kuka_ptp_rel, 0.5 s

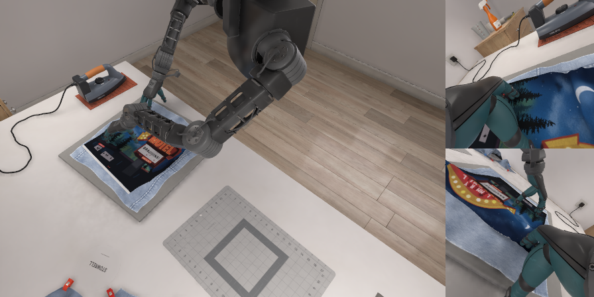R joints 19 73 -64 121 23 -31 40, 380 -248 25, 2 1 -100, 85 53 3, 96, tips 15 -12 123, 21 106 124, 4 111 125, -12 107 122. L joints 54 10 -85 72 31 -47 44, 560 -91 26, 1 -2 -100, -84 54 -2, 96, tips 16 10 123, 21 -106 124, 7 -110 125, -13 -107 122. Torso joints 453. Base. Camera 466 851 986, -23 -59 -77, -93 36 1

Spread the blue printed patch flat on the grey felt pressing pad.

R: PTP_REL {A1 -0.17, A2 -0.04, A3 -0.02, A4 -0.14, A5 -0.21, A6 0.16, A7 0.09}
R: SET_index({index_x -1.0, index_y -0.9, index_z 0.3})
R: SET_middle({middle_x -0.6, middle_y -4.8, middle_z 0.8})
L: PTP_REL {A1 0.31, A2 0.02, A3 0.27, A4 -1.21, A5 1.11, A6 0.79, A7 -1.36}
L: GRIP(87.8)
L: SET_thumb({thumb_x -1.3, thumb_y -2.7, thumb_z -0.4})
L: SET_middle({middle_x -2.2, middle_y 3.4, middle_z 0.1})
